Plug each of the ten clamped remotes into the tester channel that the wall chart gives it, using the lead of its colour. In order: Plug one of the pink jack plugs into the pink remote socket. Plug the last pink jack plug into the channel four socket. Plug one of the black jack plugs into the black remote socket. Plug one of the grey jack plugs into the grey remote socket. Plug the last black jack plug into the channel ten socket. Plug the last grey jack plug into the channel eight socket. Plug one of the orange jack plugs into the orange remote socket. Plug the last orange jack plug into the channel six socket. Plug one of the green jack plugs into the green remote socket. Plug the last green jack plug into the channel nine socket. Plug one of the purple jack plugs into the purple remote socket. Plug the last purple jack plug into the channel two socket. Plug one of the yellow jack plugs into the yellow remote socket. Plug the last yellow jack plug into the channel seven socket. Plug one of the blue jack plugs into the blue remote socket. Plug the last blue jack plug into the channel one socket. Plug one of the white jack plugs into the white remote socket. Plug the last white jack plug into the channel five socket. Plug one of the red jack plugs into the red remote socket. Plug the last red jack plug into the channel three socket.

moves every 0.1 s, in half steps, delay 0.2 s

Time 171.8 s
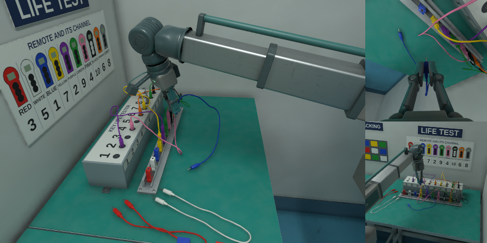C532 R490590411526595518444499583010e498540392

R452564438519448482500
R475584448509452493500
R489590466503460498500
R497580482
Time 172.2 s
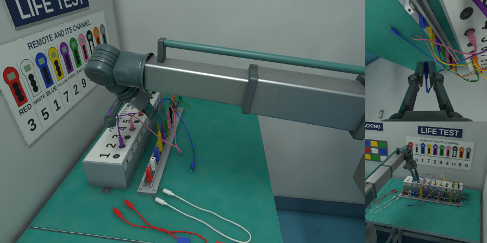C532 R477594402536583543423500564010e481550372

R498564494500488500500
R499538498
hold
hold
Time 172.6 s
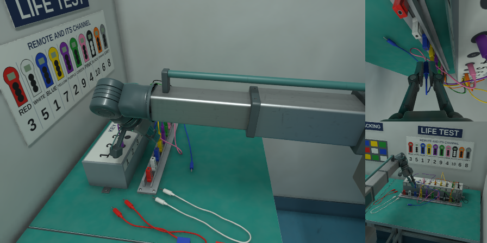C532 R475608398528582550413500549010e484562365

hold
R500502500
R500504500
R500508500
R500510500
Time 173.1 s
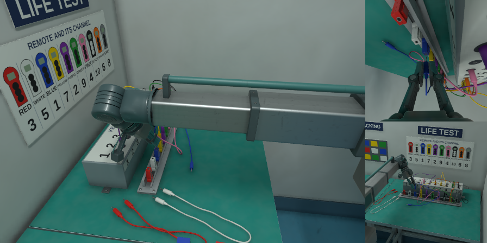C532 R475610398528582550412500548010e484564365

R500512500
R500514500
R500514500
R500514500
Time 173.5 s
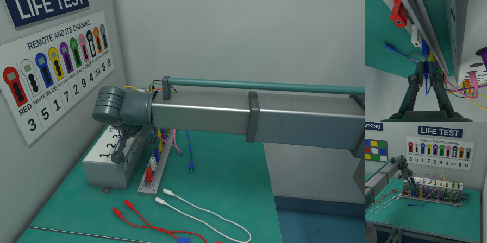C532 R475612398528582550413500548010e484565365

R500514500
R500516500
R500520500
R500520500
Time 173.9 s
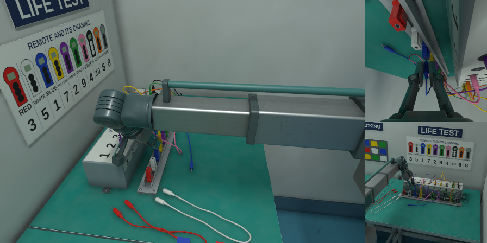C532 R475613398528581551413500548010e484567364

R500522500
R500524500
R500526500
R500522500
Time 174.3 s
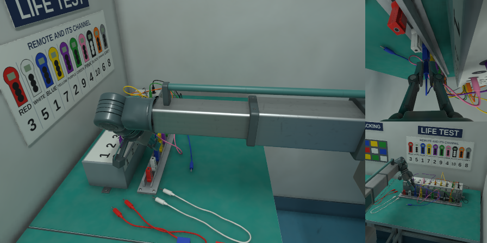C532 R475615398528581551412500548010e484569364

hold
hold
R500512500
R500504500496500501510
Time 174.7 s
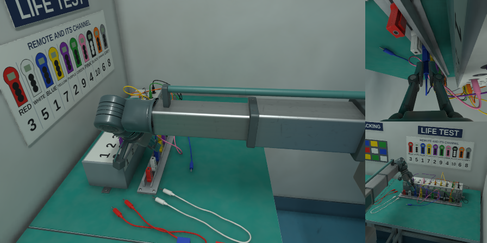C532 R475616398528581552412499548010e484570364

R500502500
hold
R501500502
R500494500
R497474492
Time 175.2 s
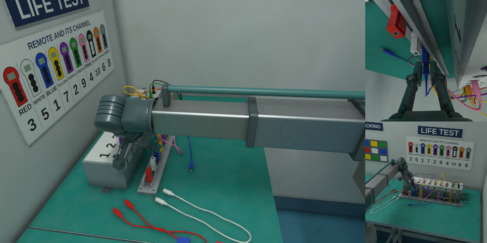C532 R475616398528581551412500548020e484569364

R492448486
R492412483
R496384485497500502500
R513370497482496509500
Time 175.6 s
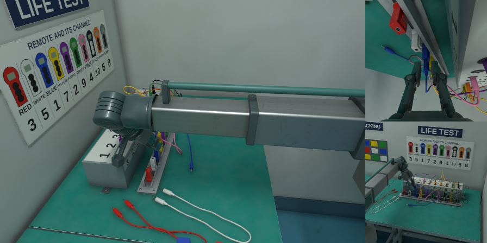C532 R475613397528582550413500548020e484566364

R535376509462490519500
R569412527438484531500
R597454536418480538500
R610490541408478541500
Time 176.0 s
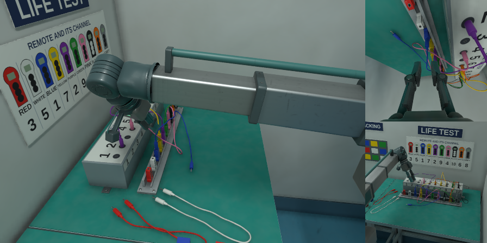C532 R476593395523587544412500547020e487547366

R609510539402478540500
R595534535401478536500
R577558531399478533500
R557584524401478529500
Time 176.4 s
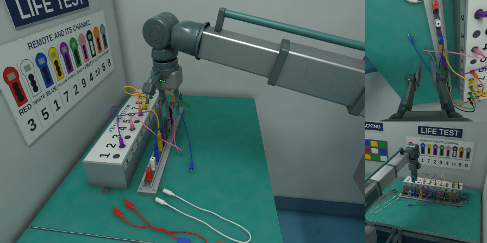C532 R493588402500600499407501536020e515536393

R539598521406478525500
R525598516418480521500
R517590512431484516500
R511574507450488511500
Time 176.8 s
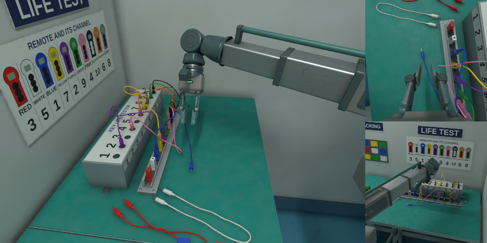C532 R504600406488583445403501523020e531555423

R508556504466492506500
R506534501
R503516500
hold
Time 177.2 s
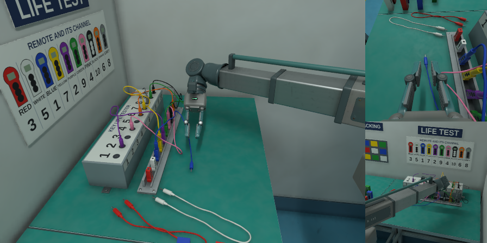C532 R506613408488559420401499515020e532578437

R499500498499500498500
hold
hold
R500500500
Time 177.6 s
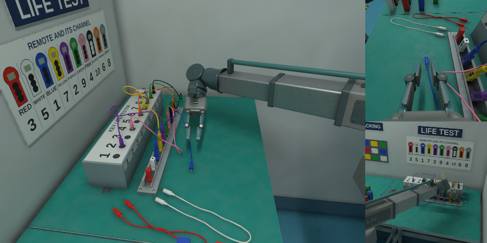C532 R506615408488556418401500514020e532581439

R499504488
R495510471
R491524449503500500500
R490544435
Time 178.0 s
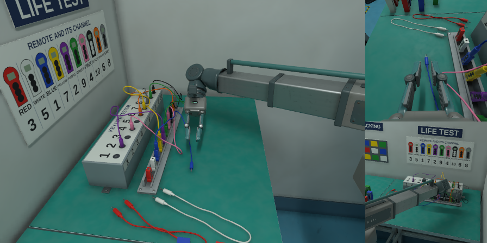C532 R506615408488556418401500514020e532581438

R492558441
R494564459503500500500
R497558482
R498546494
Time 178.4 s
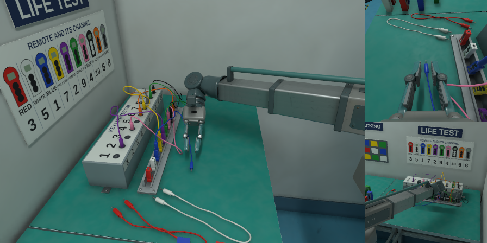C532 R505621398488557418401500514020e531586430

R499532498
R500516500
hold
hold
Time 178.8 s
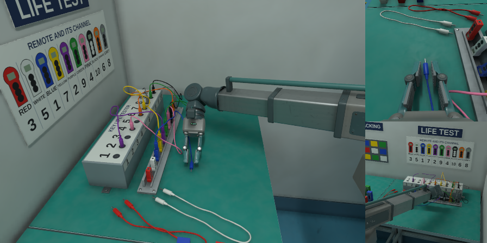C532 R504629396488557419401500514020e531593428

hold
R500500500500500500480
hold
hold
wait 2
